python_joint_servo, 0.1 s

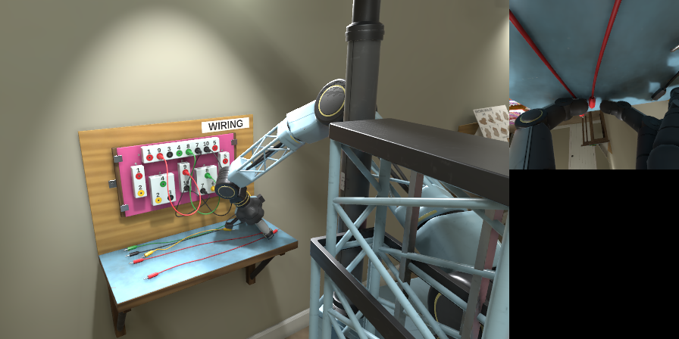R joints -88 55 32 84 -69 68 53, -41 795 749, 53 22 -82, -16 97 16, 18, tips 0 -21 157, 30 125 156, 0 19 160, -30 125 157. Torso joints 337. Base. Camera -418 -308 1342, 28 91 -29, 95 -30 -1
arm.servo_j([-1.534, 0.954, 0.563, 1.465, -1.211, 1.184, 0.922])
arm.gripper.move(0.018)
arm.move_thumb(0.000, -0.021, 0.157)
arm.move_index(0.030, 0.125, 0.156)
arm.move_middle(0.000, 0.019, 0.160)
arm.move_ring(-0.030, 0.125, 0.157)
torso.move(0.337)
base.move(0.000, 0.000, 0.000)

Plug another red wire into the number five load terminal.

arm.servo_j([-1.539, 0.957, 0.561, 1.461, -1.212, 1.184, 0.927])
arm.gripper.move(0.010)
arm.move_thumb(0.000, -0.018, 0.158)
arm.move_index(0.030, 0.125, 0.157)
arm.move_middle(0.000, 0.014, 0.160)
